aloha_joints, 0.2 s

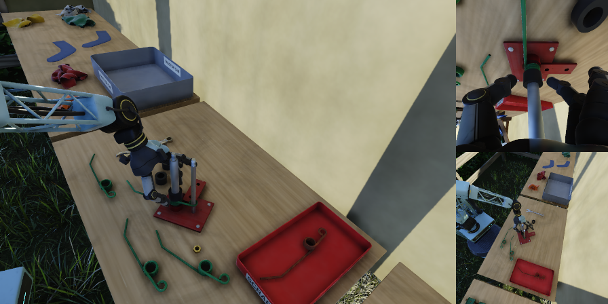R joints -14 11 28 110 -39 56 11, 605 276 86, 42 -23 -88, 61 79 8, 60, tips 0 -43 176, 30 112 167, 0 41 178, -30 109 169. Torso joints 199. Base. Camera 535 -294 716, 30 71 -64, 94 -33 9
[-0.245, 0.191, 0.480, 1.927, -0.686, 0.978, 0.196, 0.39, 0.000, -0.043, 0.176, 0.030, 0.112, 0.167, 0.000, 0.041, 0.178, -0.030, 0.109, 0.169, 0.199, 0.000, 0.000, 0.000]

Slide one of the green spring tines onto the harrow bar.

[-0.301, 0.174, 0.504, 1.926, -0.669, 1.054, 0.276, 0.47, 0.000, -0.049, 0.176, 0.030, 0.124, 0.158, 0.000, 0.046, 0.178, -0.030, 0.123, 0.159, 0.199, 0.000, 0.000, 0.000]
